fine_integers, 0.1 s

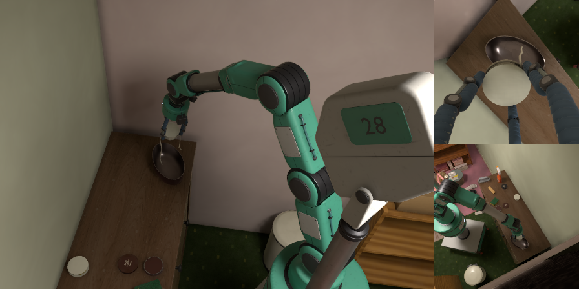R 818 -72 1081, 20 -3 -98, -77 -62 -14, 75. Camera -114 807 2440, 41 -53 -74, -73 -68 8
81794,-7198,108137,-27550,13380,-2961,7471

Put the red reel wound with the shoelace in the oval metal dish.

82522,-6719,103599,-27728,13473,-2181,7265
